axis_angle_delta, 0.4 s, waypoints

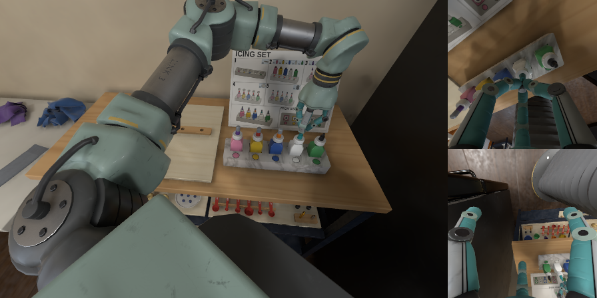R 335 -255 1122, 0 0 -100, 0 100 0, 142, tips 0 -82 147, 71 41 147, -71 41 147. L 569 140 1017, 0 0 -100, 57 -82 0, 7, tips 0 10 145, 9 -5 145, -13 -6 146. Base. Head 41 49. Camera 85 50 1399, 50 43 -75, 65 -76 0

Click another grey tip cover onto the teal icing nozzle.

right position: 0.0 0.0 0.0; rotation: -0.99 -0.16 -0.01 0.1
left position: 0.0 0.0 -1.4; rotation: -0.88 -0.44 0.18 0.1; gripper: 1.8; thumb: -0.1 -2.1 -1.4; index: -2.7 1.3 -2.2; middle: 3.0 1.8 -2.5
base: 0.0 0.0 0.0
head: -0.1 0.0
